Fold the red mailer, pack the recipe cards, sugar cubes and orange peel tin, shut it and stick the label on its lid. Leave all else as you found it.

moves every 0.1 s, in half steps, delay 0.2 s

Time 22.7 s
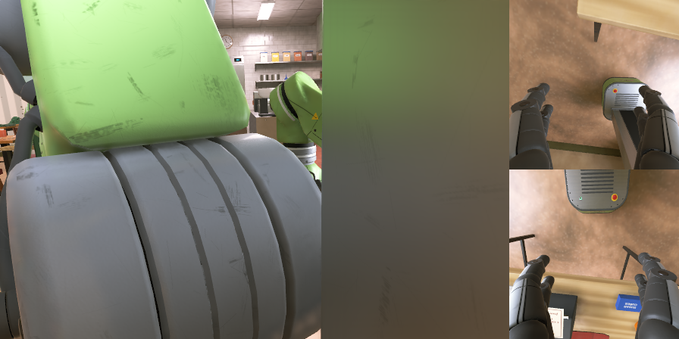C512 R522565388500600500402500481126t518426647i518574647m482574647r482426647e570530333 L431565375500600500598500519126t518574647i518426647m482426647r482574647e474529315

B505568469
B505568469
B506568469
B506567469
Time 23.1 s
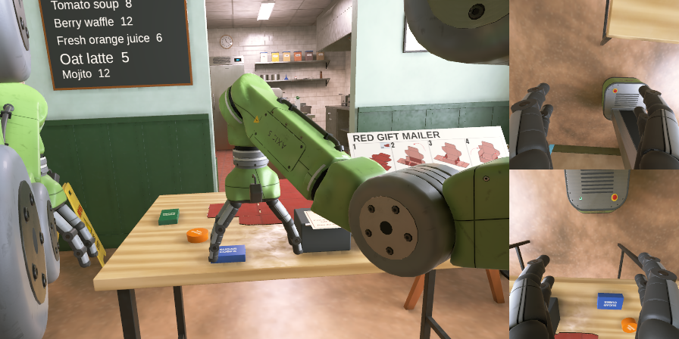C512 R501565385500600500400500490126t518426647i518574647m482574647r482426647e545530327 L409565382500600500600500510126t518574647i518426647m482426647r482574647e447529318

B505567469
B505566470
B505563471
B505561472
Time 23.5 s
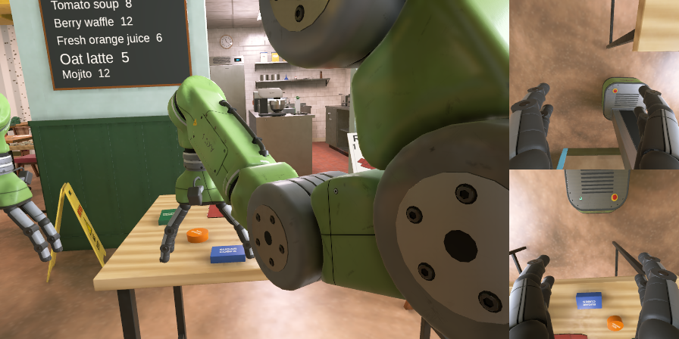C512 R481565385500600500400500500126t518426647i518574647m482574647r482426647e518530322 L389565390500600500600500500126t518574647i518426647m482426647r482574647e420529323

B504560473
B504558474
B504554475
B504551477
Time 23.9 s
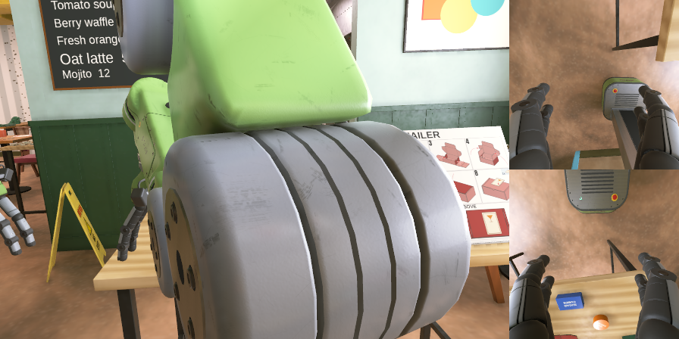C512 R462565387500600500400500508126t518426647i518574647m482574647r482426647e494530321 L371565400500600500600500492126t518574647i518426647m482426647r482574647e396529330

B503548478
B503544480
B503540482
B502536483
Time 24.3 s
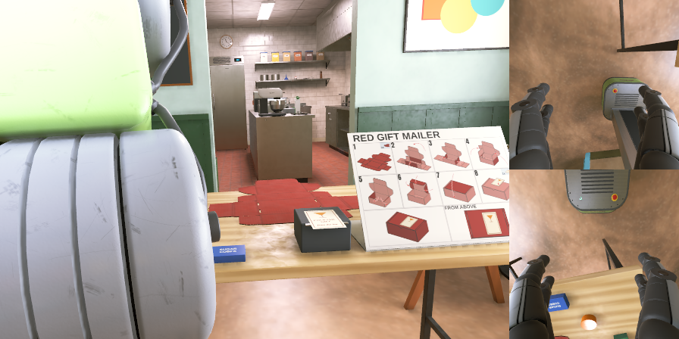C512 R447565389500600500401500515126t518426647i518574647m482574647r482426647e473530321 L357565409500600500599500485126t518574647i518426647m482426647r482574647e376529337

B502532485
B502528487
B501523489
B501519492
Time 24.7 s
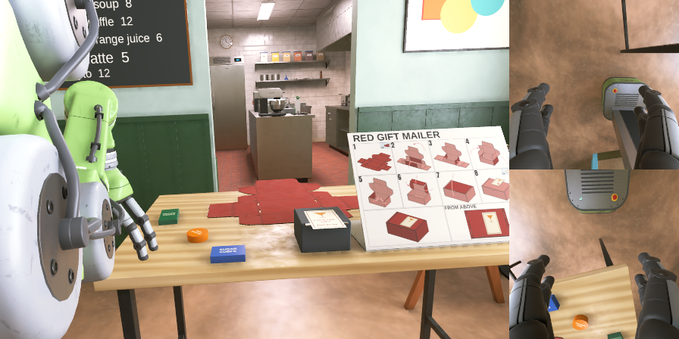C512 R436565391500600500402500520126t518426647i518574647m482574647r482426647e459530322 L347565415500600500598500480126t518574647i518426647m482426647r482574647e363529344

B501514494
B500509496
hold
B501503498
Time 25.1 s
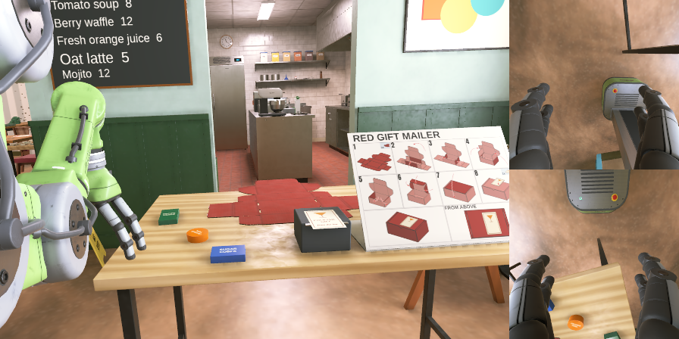C512 R431565393500600500403500523126t518426647i518574647m482574647r482426647e451530323 L343565419500600500597500477126t518574647i518426647m482426647r482574647e356529347

B502506493
B503512487
B504518482
B506524477
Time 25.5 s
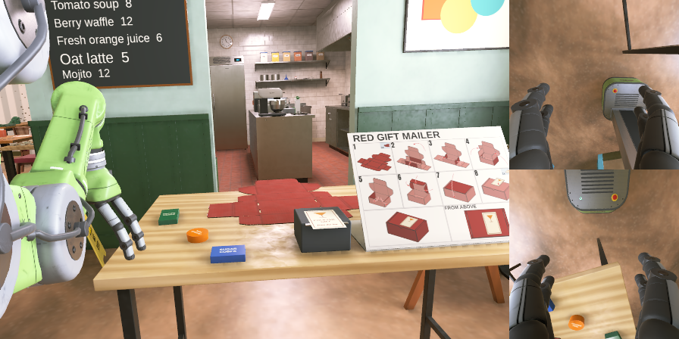C512 R431565393500600500403500524126t518426647i518574647m482574647r482426647e449530323 L343565420500600500597500476126t518574647i518426647m482426647r482574647e354529349

B508530471
B509535466
B511539462
B512543457
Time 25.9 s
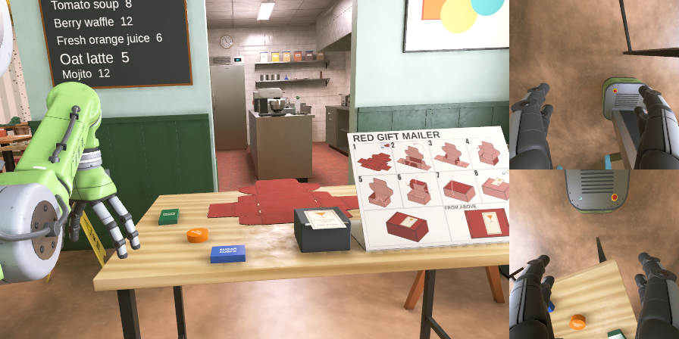C512 R428565396500600500405500532126t518426647i518574647m482574647r482426647e441530325 L342565430500600500595500469126t518574647i518426647m482426647r482574647e349529357

B513547452
B515551448
B516555445
B517558442
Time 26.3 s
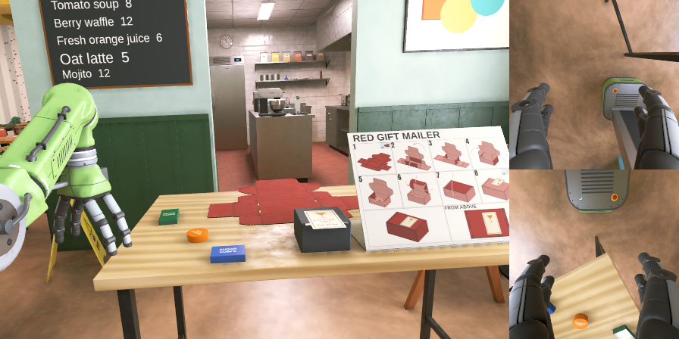C512 R423565401500600500410500544126t518426647i518574647m482574647r482426647e427530329 L343565447500600500590500456126t518574647i518426647m482426647r482574647e340529373

B518560440
B519562438
B519564436
B519565434
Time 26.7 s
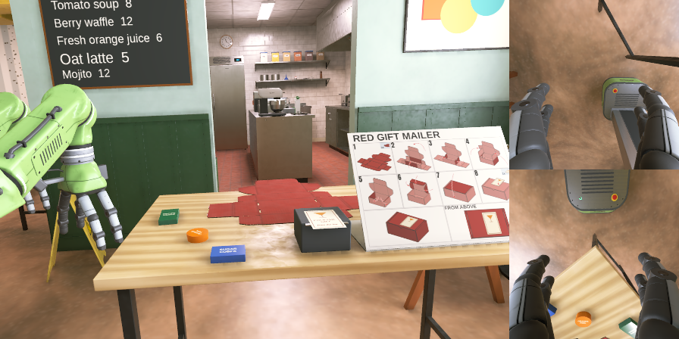C512 R418565410500600500420500560126t518426647i518574647m482574647r482426647e410530338 L347565470500600500580500440126t518574647i518426647m482426647r482574647e331529396

B520566433
B520565434
B520565435
B519564436
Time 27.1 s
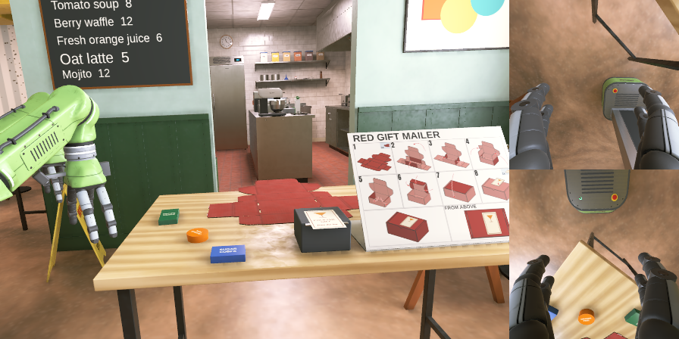C512 R414565421500600500433500575126t518426647i518574647m482574647r482426647e392530351 L357565493500600500567500425126t518574647i518426647m482426647r482574647e326529424

B518563437
B518561438
B517558441
B516555444
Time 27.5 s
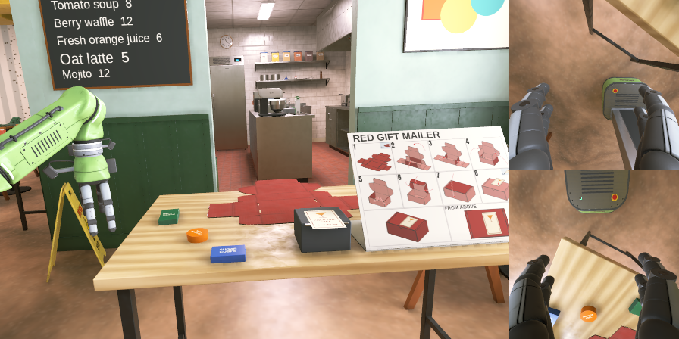C512 R413565432500600500449500586126t518426647i518574647m482574647r482426647e377530368 L371565514500600500551500414126t518574647i518426647m482426647r482574647e327529452

B515552448
B514549452
B513545456
B511540460
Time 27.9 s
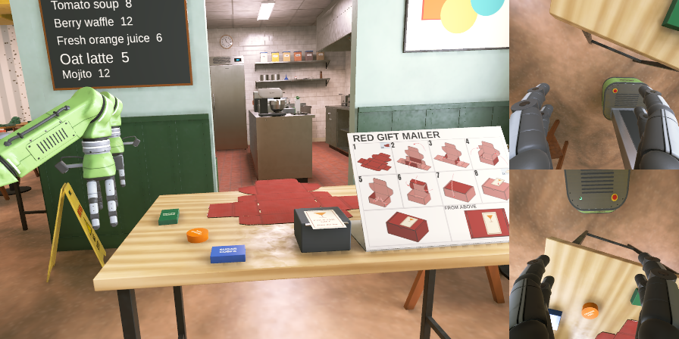C512 R413565441500600500464500593126t518426647i518574647m482574647r482426647e367530384 L386565529500600500536500407126t518574647i518426647m482426647r482574647e333529476

B509535464
B508530469
B507525475
B505520481
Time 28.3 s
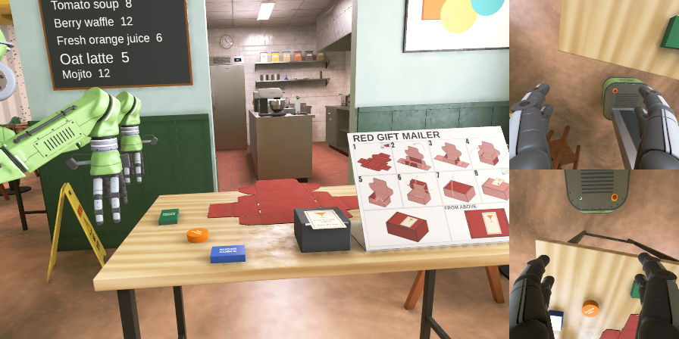C512 R415565447500600500476500597126t518426647i518574647m482574647r482426647e362530397 L398565538500600500524500403126t518574647i518426647m482426647r482574647e339529493

B503514486
B502508492
hold
hold
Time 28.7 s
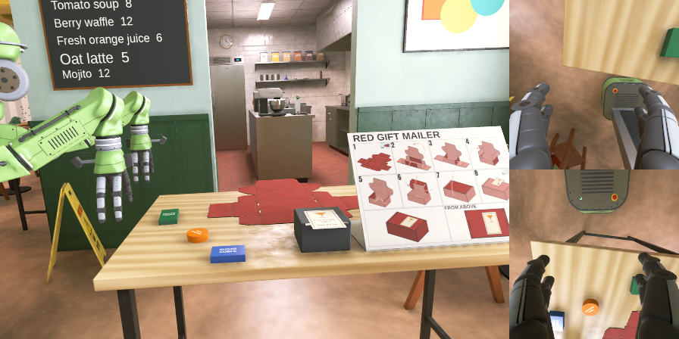C512 R415565450500600500481500598126t518426647i518574647m482574647r482426647e360530404 L404565542500600500519500402126t518574647i518426647m482426647r482574647e343529501

hold
hold
hold
hold
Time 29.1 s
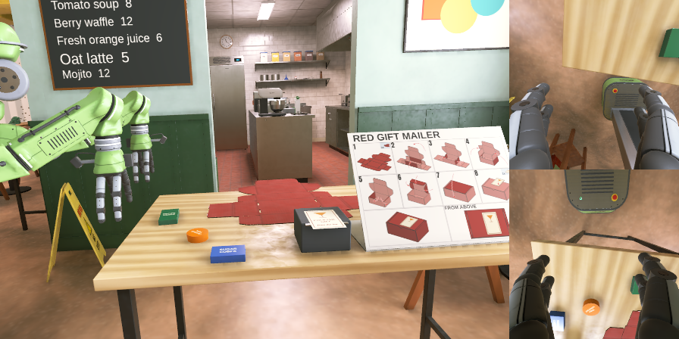C512 R415565450500600500481500598126t518426647i518574647m482574647r482426647e360530405 L404565541500600500519500402126t518574647i518426647m482426647r482574647e343529501

B500501499
B499504497
B499508494
B498511492
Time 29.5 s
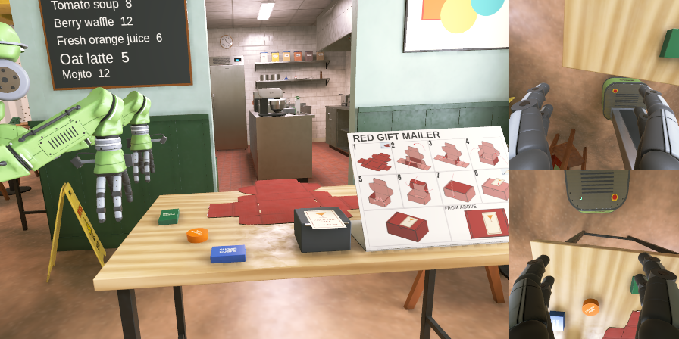C512 R415565450500600500481500598126t518426647i518574647m482574647r482426647e360530405 L404565542500600500519500402126t518574647i518426647m482426647r482574647e344529501

B497515489
B497518486
B496522483
B496525481
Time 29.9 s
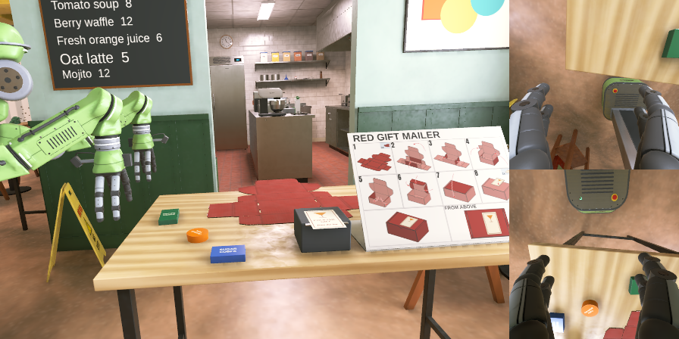C512 R414565452500600500484500599126t518426647i518574647m482574647r482426647e357530408 L405565544500600500516500401126t518574647i518426647m482426647r482574647e343529505

B495528478
B495531476
B494535474
B494538471
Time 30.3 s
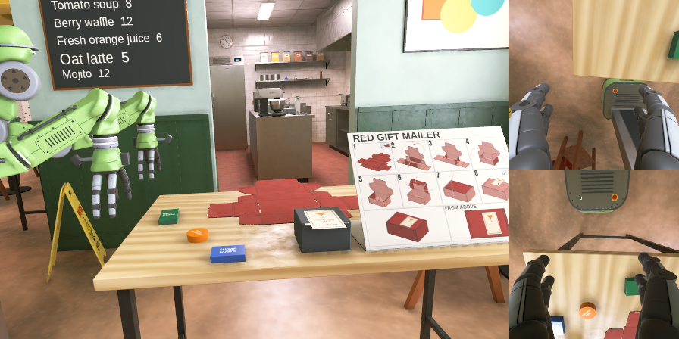C512 R410565457500600500490500600126t518426647i518574647m482574647r482426647e352530416 L407565549500600500510500400126t518574647i518426647m482426647r482574647e343529514

B494541469
B493544467
B493547465
B493550462
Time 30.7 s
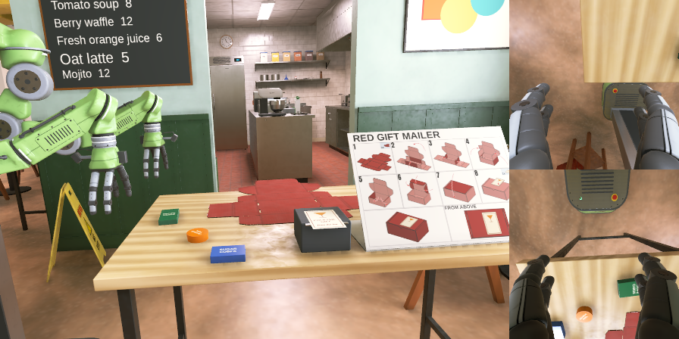C512 R406565466500600500499500600126t518426647i518574647m482574647r482426647e344530429 L411565558500600500501500400126t518574647i518426647m482426647r482574647e344529527

B492552460
B492554459
B492556458
B491558456
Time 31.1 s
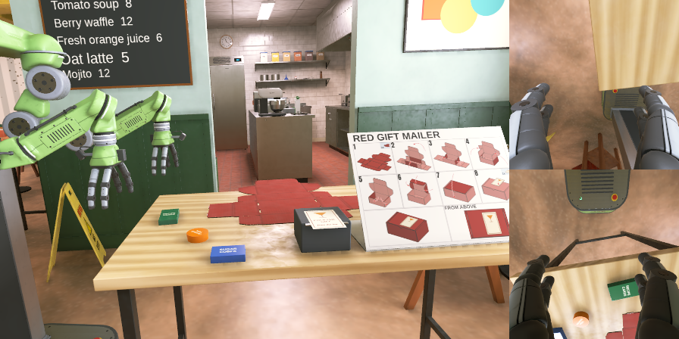C512 R401565477500600500511500599126t518426647i518574647m482574647r482426647e336530447 L417565567500600500489500401126t518574647i518426647m482426647r482574647e348529545

B491560454
B491562453
B491564452
B491566450
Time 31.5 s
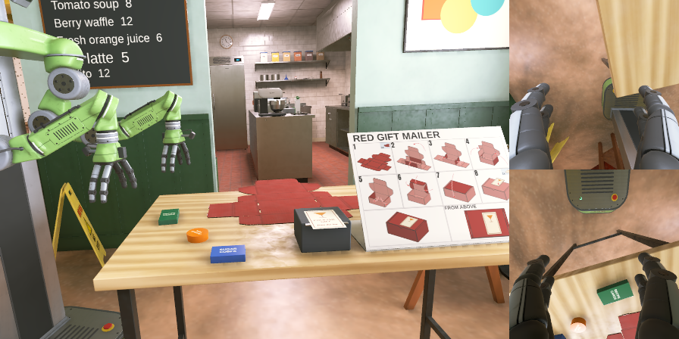C512 R398565490500600500525500597126t518426647i518574647m482574647r482426647e329530470 L426565578500600500475500403126t518574647i518426647m482426647r482574647e354529565

B491567449
B491567449
B490568449
B490569448
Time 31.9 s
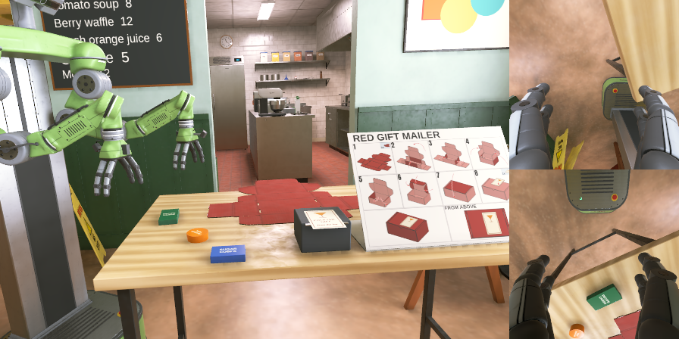C512 R396565506500600500539500592126t518426647i518574647m482574647r482426647e325530496 L437565588500600500461500408126t518574647i518426647m482426647r482574647e364529586

B490570446
B491570446
B491570447
B491570448
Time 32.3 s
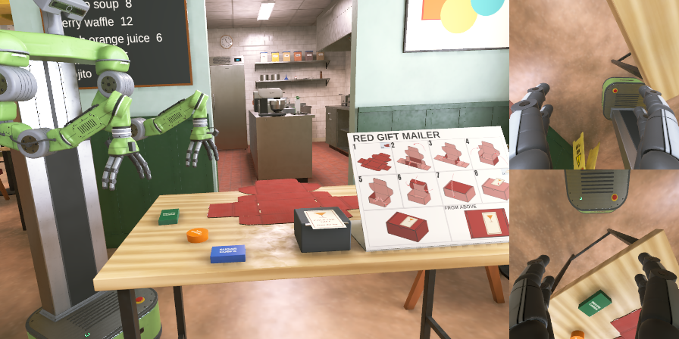C512 R396565522500600500554500584126t518426647i518574647m482574647r482426647e325530523 L451565596500600500446500416126t518574647i518426647m482426647r482574647e378529606

B490571447
B490570447
B490569447
B491568448
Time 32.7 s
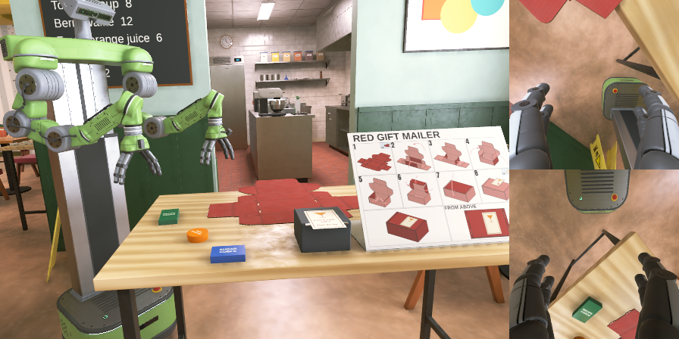C512 R400565538500600500567500574126t518426647i518574647m482574647r482426647e330530551 L466565603500600500433500426126t518574647i518426647m482426647r482574647e395529624

B491567449
B491566450
B491565451
B491564452
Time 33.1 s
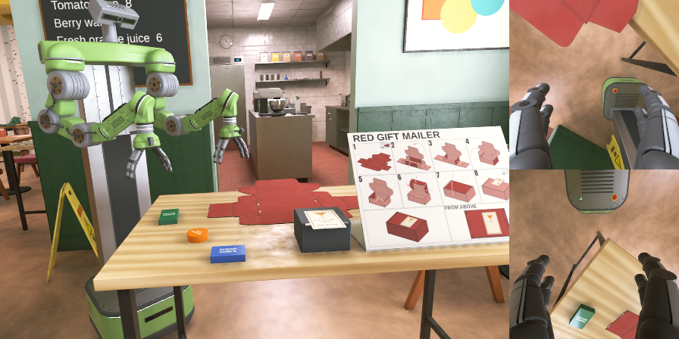C512 R406565553500600500578500563126t518426647i518574647m482574647r482426647e338530577 L481565606500600500422500437126t518574647i518426647m482426647r482574647e415529639

B491562453
B491560454
B491558456
B492556458
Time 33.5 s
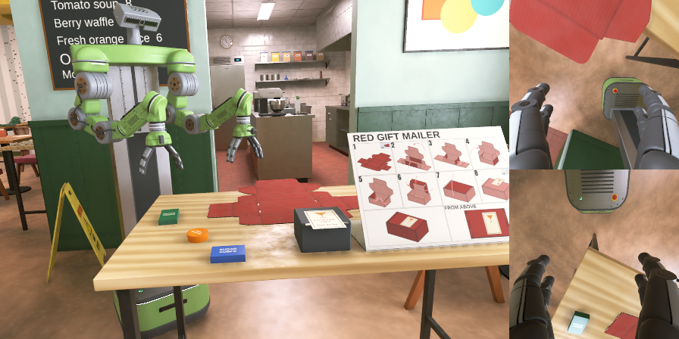C512 R414565566500600500586500551126t518426647i518574647m482574647r482426647e350530600 L496565608500600500414500449126t518574647i518426647m482426647r482574647e435529650

B492553459
B492551461
B493549463
B493546465
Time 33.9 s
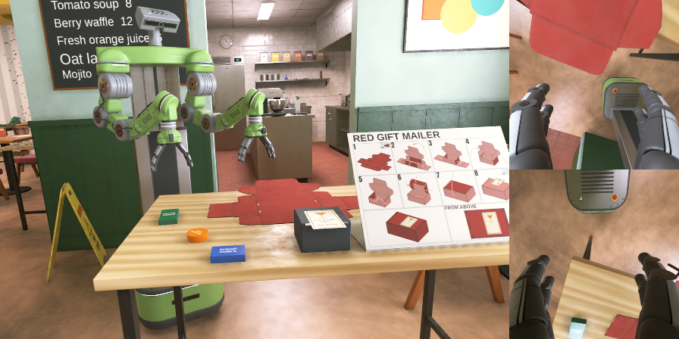C512 R421565576500600500592500539126t518426647i518574647m482574647r482426647e364530619 L508565607500600500408500461126t518574647i518426647m482426647r482574647e454529656

B493543467
B494540470
B494537472
B494534474
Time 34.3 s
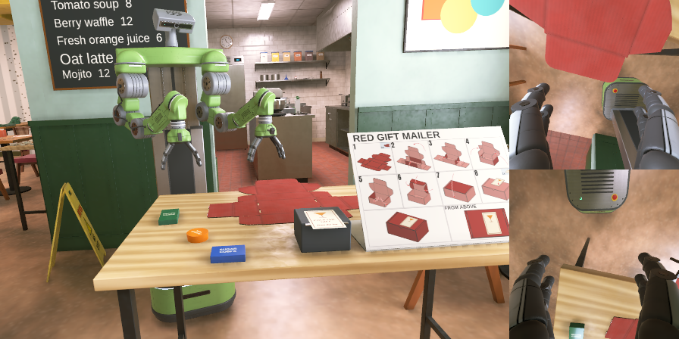C512 R429565584500600500596500529126t518426647i518574647m482574647r482426647e376530632 L519565605500600500404500471126t518574647i518426647m482426647r482574647e470529660

B495531476
B496528479
B496524482
B496521484
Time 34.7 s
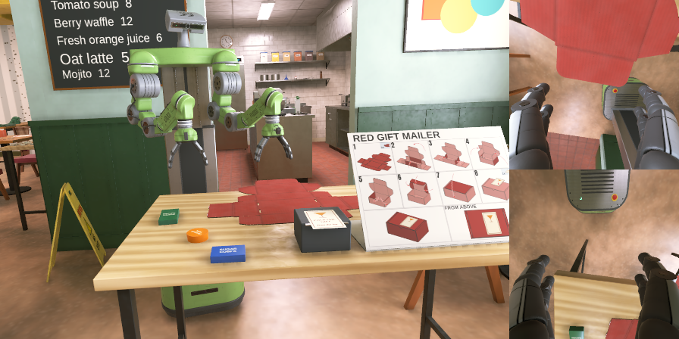C512 R435565589500600500598500522126t518426647i518574647m482574647r482426647e387530642 L526565603500600500402500478126t518574647i518426647m482426647r482574647e483529662

B497518486
B498514489
B498510493
B499506495
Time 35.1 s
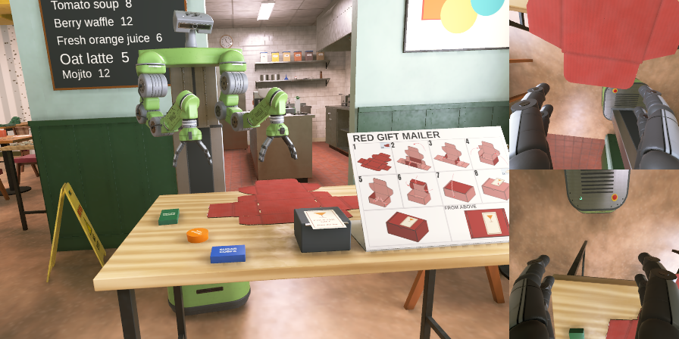C512 R439565591500600500599500517126t518426647i518574647m482574647r482426647e394530647 L530565602500600500401500483126t518574647i518426647m482426647r482574647e490529662

B499503497
hold
hold
hold
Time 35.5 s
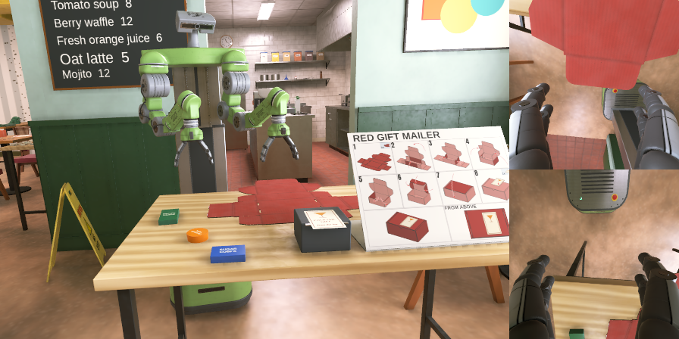C512 R440565592500600500599500516126t518426647i518574647m482574647r482426647e396530649 L531565601500600500401500484126t518574647i518426647m482426647r482574647e493529662

hold
hold
B502502500
B507508499
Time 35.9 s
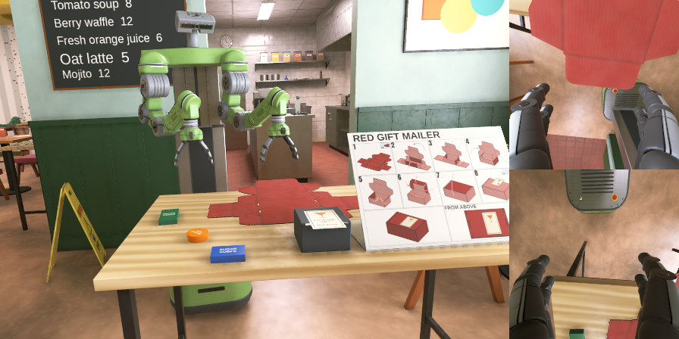C512 R439565592500600500599500516126t518426647i518574647m482574647r482426647e396530649 L531565601500600500401500484126t518574647i518426647m482426647r482574647e493529663

B513515497
B519522496
B525529495
B530535494
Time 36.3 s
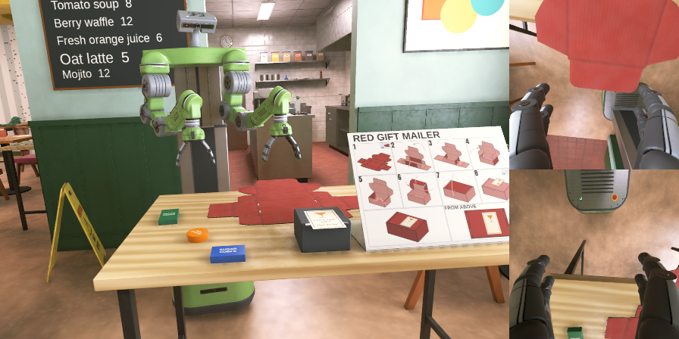C512 R442565590500600500599500515126t518426647i518574647m482574647r482426647e399530647 L534564599500600500401500485126t518574647i518426647m482426647r482574647e497529660

B534540493
B538543493
B541547492
B543549492
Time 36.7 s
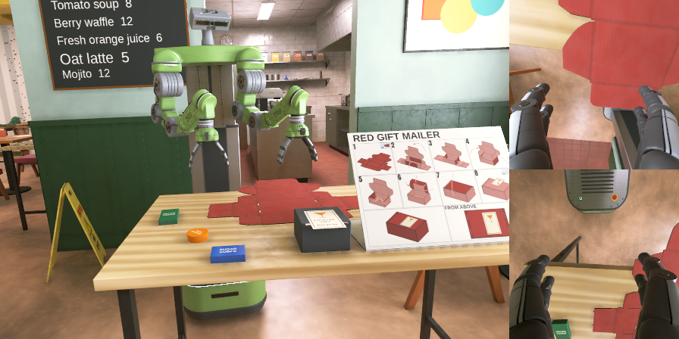C512 R457565579500600500599500514126t518426647i518574647m482574647r482426647e415530637 L549565587500600500401500486126t518574647i518426647m482426647r482574647e513529649

B545551491
B545552491
B545551491
B543549492
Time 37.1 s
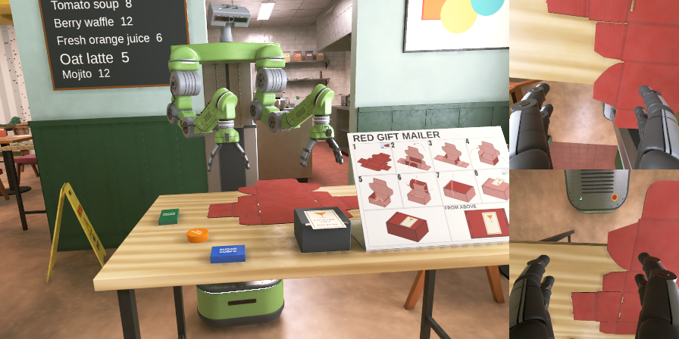C512 R482565561500600500599500511126t518426647i518574647m482574647r482426647e438530622 L574565566500600500401500489126t518574647i518426647m482426647r482574647e536529631

B541546492
B537543493
B533538494
B529533494
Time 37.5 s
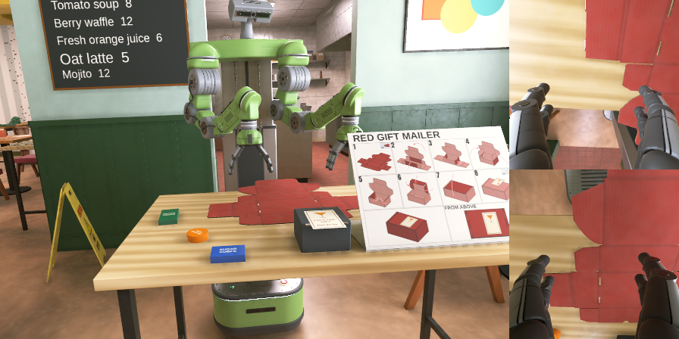C512 R503565545500600500600500508126t518426647i518574647m482574647r482426647e461530607 L595565547500600500400500492126t518574647i518426647m482426647r482574647e558529613

B524528495
B518522496
B513515498
B507507499
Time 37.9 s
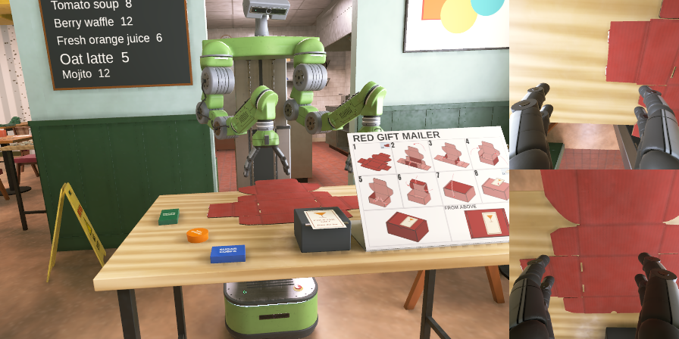C512 R516565534500600500600500507126t518426647i518574647m482574647r482426647e476530596 L608565535500600500400500493126t518574647i518426647m482426647r482574647e574529601

hold
hold
hold
hold
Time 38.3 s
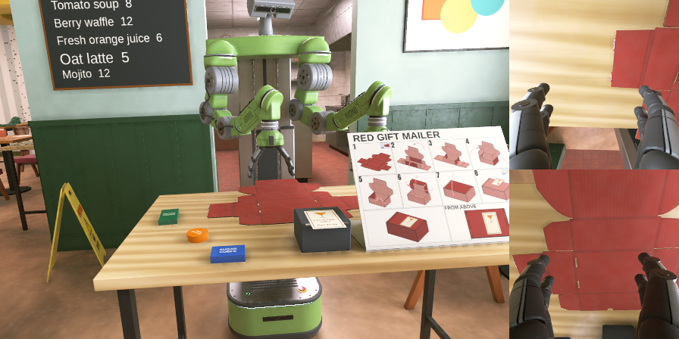C512 R518565532500600500600500506126t518426647i518574647m482574647r482426647e480530593 L610565532500600500400500494126t518574647i518426647m482426647r482574647e578529597

hold
hold
hold
hold
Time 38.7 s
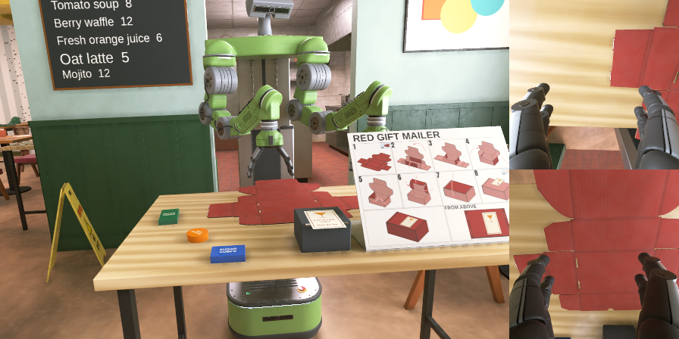C512 R518565532500600500600500506126t518426647i518574647m482574647r482426647e480530593 L610565532500600500400500494126t518574647i518426647m482426647r482574647e578529597

E497503
E480518
E454540
E434557
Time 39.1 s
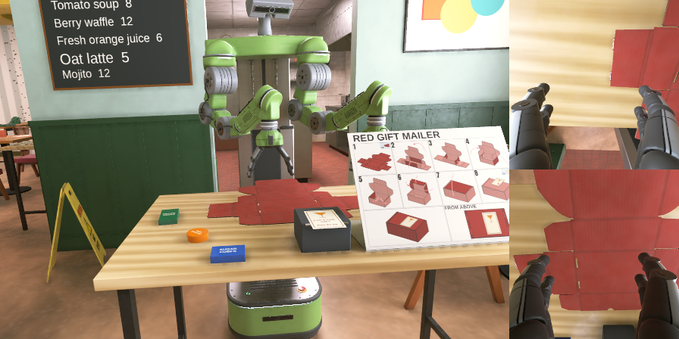C512 R518565532500600500600500506126t518426647i518574647m482574647r482426647e480530593 L610565532500600500400500494126t518574647i518426647m482426647r482574647e578529597

E433558
E453540
hold
hold
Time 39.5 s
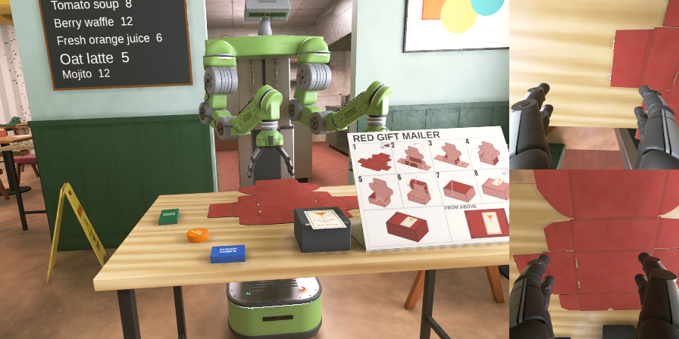C512 R518565532500600500600500506126t518426647i518574647m482574647r482426647e480530593 L610565532500600500400500494126t518574647i518426647m482426647r482574647e578529597

hold
hold
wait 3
B502506500
B505513501
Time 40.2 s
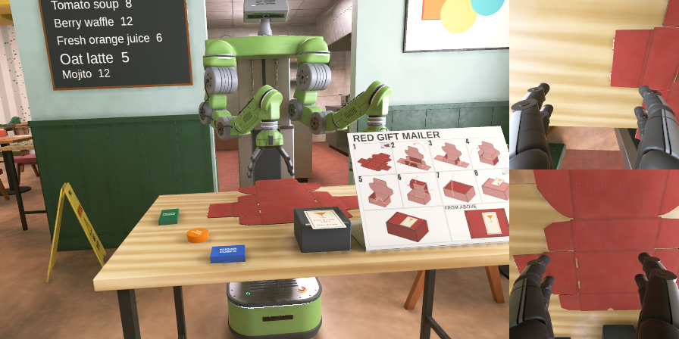C512 R518565532500600500600500506126t518426647i518574647m482574647r482426647e480530593 L610565532500600500400500494126t518574647i518426647m482426647r482574647e578529597

B506515501
hold
hold
hold
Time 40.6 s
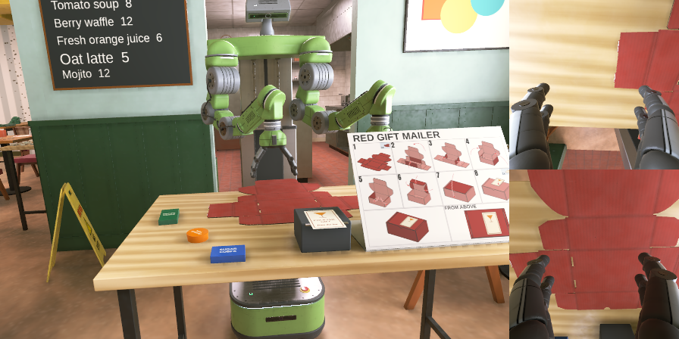C512 R522565530500600500600500507126t518426647i518574647m482574647r482426647e484530591 L614565531500600500400500493126t518574647i518426647m482426647r482574647e582529595

hold
hold
hold
hold
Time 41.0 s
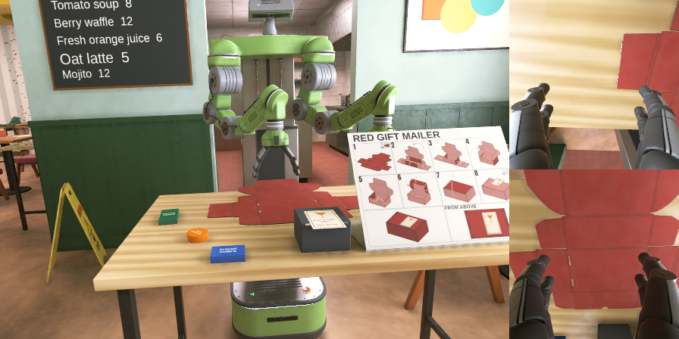C512 R523565530500600500600500507126t518426647i518574647m482574647r482426647e485530591 L615565531500600500400500493126t518574647i518426647m482426647r482574647e583529596

hold
hold
hold
hold
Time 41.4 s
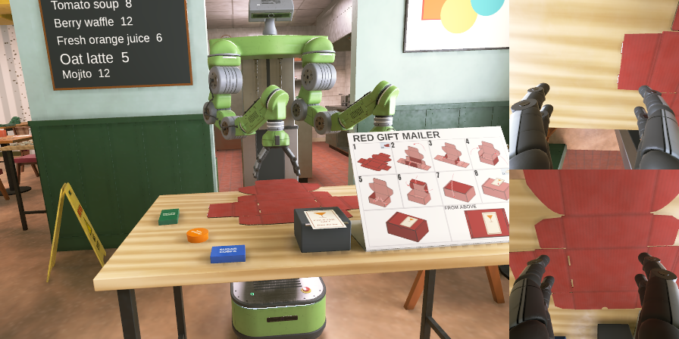C512 R523565530500600500600500507126t518426647i518574647m482574647r482426647e485530591 L615565531500600500400500493126t518574647i518426647m482426647r482574647e583529595

R498490502e500490498 L498490502e500490498
R500476500e500476498 L500476500e500476498
R500460500e500462498 L500460500e500462498
R500450502e500452500 L500448502e500454498
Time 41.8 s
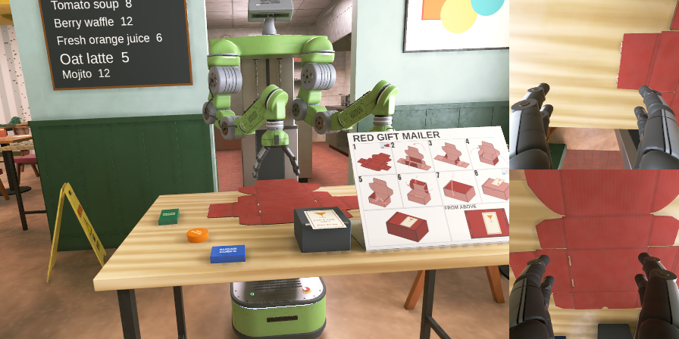C512 R523564530500600500600500507126t518426647i518574647m482574647r482426647e485529591 L615564531500600500400500493126t518574647i518426647m482426647r482574647e583528595

R498444504e500448500 L498444504e500452498
R498450504e500452500 L498448502e500454498
R498452502e500456498 L498450502e500454498
R500456500e500456498 L500454502e500456500
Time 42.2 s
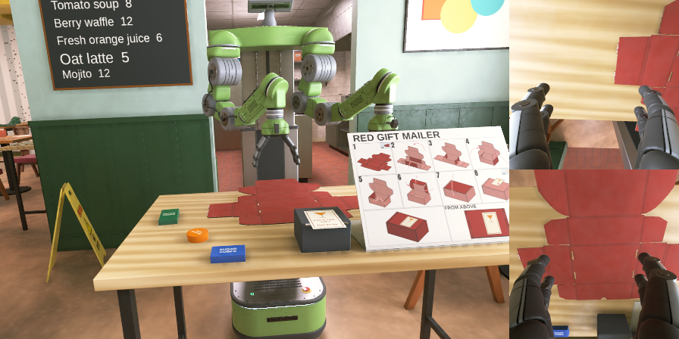C512 R523554530500600500600500507126t518426647i518574647m482574647r482426647e485519591 L615554531500600500400500493126t518574647i518426647m482426647r482574647e583518595

R500456500e500458498 L500458502e500458500
R498456502e500458500 L498458502e500458500
R498462502e500462500 L498462502e500458502
R498476502e500474500 L498474502e500470502
